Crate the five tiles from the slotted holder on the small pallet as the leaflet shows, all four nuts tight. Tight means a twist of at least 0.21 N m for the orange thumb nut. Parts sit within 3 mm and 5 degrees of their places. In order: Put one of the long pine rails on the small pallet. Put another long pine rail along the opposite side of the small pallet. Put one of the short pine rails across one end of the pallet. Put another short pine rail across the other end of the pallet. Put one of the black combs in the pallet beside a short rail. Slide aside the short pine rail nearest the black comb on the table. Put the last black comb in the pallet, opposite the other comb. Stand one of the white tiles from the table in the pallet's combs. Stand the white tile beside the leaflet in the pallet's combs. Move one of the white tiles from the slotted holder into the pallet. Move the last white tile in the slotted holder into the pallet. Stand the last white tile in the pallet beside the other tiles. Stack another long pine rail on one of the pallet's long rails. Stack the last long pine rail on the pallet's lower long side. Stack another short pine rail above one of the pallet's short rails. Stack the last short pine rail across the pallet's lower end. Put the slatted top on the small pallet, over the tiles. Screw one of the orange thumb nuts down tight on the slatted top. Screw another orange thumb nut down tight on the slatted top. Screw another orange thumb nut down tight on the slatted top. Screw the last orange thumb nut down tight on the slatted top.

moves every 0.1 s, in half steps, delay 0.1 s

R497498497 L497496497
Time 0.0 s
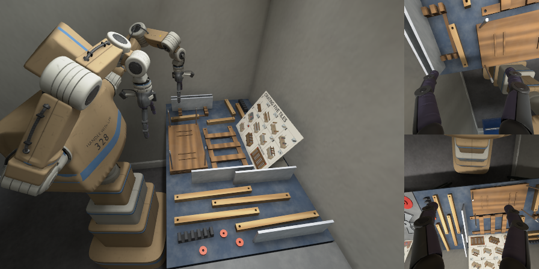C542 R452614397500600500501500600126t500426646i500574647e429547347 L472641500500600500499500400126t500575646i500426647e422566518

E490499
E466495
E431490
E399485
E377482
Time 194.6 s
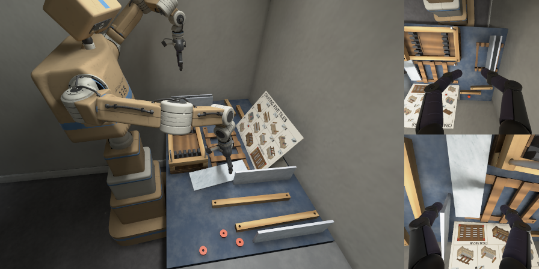C542 R533671396513598515471490595114t500434646i500565647e483577357 L473603510500600500478500598036t500527646i500474646e427531540

hold
R498524498
R498552498
R497568496
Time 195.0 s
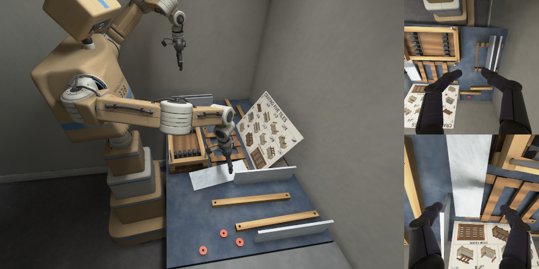C542 R533674395513598515471490595114t500434646i500565647e483580358 L473603510500600500478500598036t500527646i500474646e427531540

R498564498502500498500
R498558498
R496554501
R496546503
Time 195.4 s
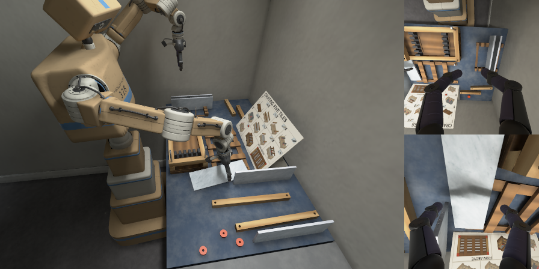C542 R533688395513598515471489595114t500434646i500565647e482589362 L473603510500600500478500598036t500527646i500474646e427531540

R498540500
R498528500
R496520499
R496510501
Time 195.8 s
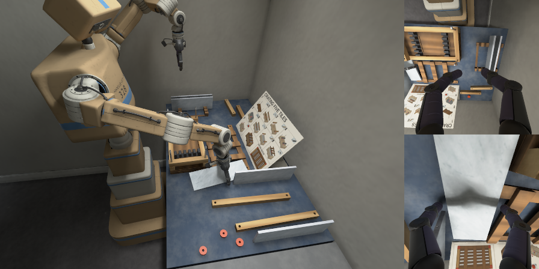C542 R533696395514598515471489595114t500434646i500565647e482595365 L473603510500600500478500598036t500527646i500474646e427531540

hold
Rt500512500i500489500
hold
Rt500512500i500489500
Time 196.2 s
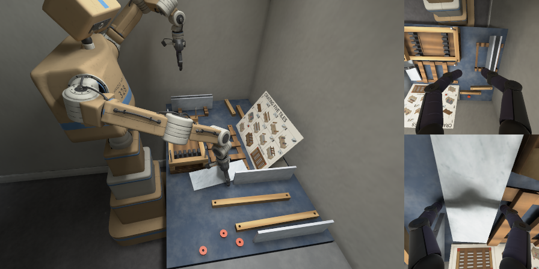C542 R533697395514598514471490595105t500438646i500560647e482595365 L473603510500600500478500598036t500527646i500474646e427531540

Rt500501501i500497501
Rt500507502i500482501
Rt500520502i500464499
Rt500529500i500454495
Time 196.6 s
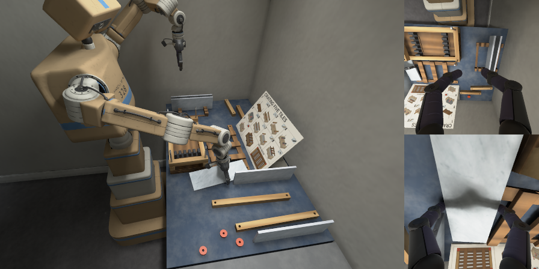C542 R533697395514598515471490595097t500442646i500556647e482595366 L473603510500600500478500598036t500527646i500474646e427531540

Ri500456495
Rt500533497i500453492
hold
hold
hold
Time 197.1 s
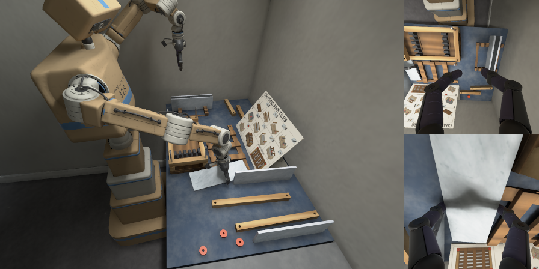C542 R533697395514598515471490595095t500443646i500555647e482595365 L473603510500600500478500598036t500527646i500474646e427531540

hold
R495494497498502500500
R495488497496500499500t500530498i500453492
R495484497494498499500
R493480497491496498500i500455493e504480509
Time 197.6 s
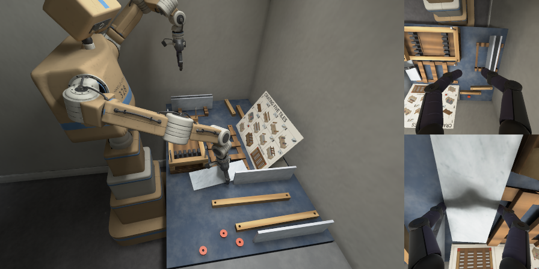C542 R533696395514598513471492595095t500443646i500555647e482594365 L473603510500600500478500598036t500527646i500474646e427531540

R490478500489494496500t500529499
R490480500489492496500i500456494
R494484499493494497500
Rt500528499i500457494
